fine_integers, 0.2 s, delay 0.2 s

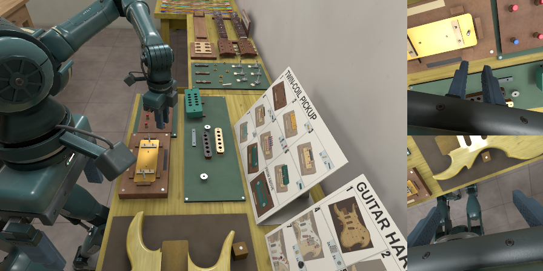R 364 -220 1163, 0 0 -100, 0 -100 0, 110. L 383 207 962, -1 0 -100, 32 95 0, 22. Base. Camera 525 -386 1471, -2 73 -68, 100 7 5
36445,-21965,116270,-31414,0,6,11000,38330,20658,96174,-5007,-30950,22,2181,0,0,0

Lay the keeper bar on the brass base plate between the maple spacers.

36441,-21993,116298,-31415,-6,6,11000,44720,24175,94678,-14917,-27602,-40,2181,-9,9,0
